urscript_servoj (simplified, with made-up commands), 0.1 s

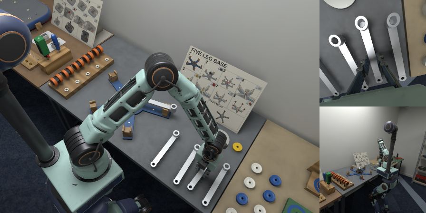R joints 13 46 -32 110 40 36 -78, 393 -283 27, 0 0 -100, 13 -99 0, 23. Torso joints 331. Base. Camera -66 -431 1091, 43 41 -80, 73 -68 4
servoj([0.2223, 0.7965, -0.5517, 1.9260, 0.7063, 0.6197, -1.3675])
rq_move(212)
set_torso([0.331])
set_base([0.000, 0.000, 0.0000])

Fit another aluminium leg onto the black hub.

servoj([0.2086, 0.7728, -0.5670, 1.9344, 0.6903, 0.6342, -1.3549])
rq_move(255)
